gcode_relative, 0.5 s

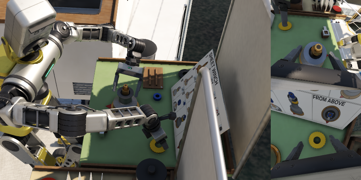R 582 -49 60, 25 23 -94, 67 -74 0, 90. L 391 120 106, -5 -71 -71, -100 6 0, 92. Base. Camera 637 -815 1184, -14 66 -74, 97 25 3

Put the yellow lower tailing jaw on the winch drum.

T1 G91 G1 X1.3 Y0.1 Z-39.7
T2 G91 G1 X1.9 Y26.4 Z34.6
